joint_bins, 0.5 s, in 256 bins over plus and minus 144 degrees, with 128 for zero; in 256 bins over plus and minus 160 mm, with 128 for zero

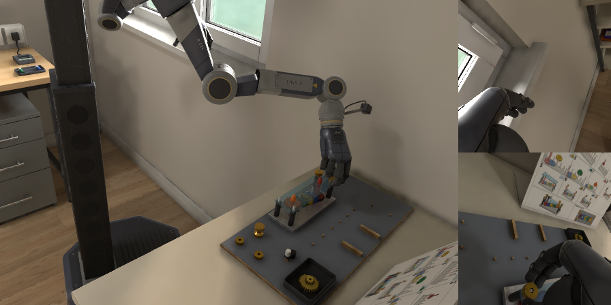R joints 25 36 -5 50 -34 -84 89, 489 -504 89, 0 1 -100, -29 -96 -1, 18, tips 13 31 124, 24 64 125, 6 64 124, -9 40 61, -21 39 55. L joints -91 -39 77 137 34 -93 20, 315 178 253, -16 6 -98, -92 34 17, 96, tips 15 12 123, 21 -106 124, 4 -106 125, -13 -107 122, -28 -104 102. Torso joints 733. Base. Camera -163 -1142 671, 39 76 -53, 91 -41 8

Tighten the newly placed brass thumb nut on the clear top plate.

146 116 117 145 152 151 72 49 128 128 128 128 128 128 128 127 128 128 128 128 128 128 128 128 128 128 128 128 128 128 255 128 128 128 128 128 128 128 128 128 128 128 128 128 128 128 128 128 128 128
